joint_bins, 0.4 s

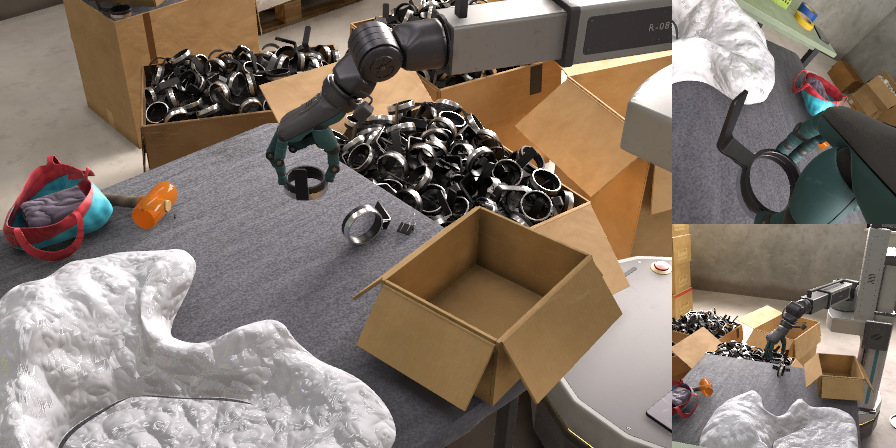R joints -67 91 161 -13 -55 22, 360 688 793, -1 2 -100, 66 75 1, 58, tips 14 10 123, 24 82 123, 6 82 123, -8 29 64, -17 31 56. Torso joints 483. Camera -581 1331 1521, 65 -48 -59, -62 -78 -4

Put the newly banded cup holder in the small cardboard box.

99 128 83 117 123 150 116 129 128 128 128 129 128 128 128 128 128 128 128 128 128 128 128
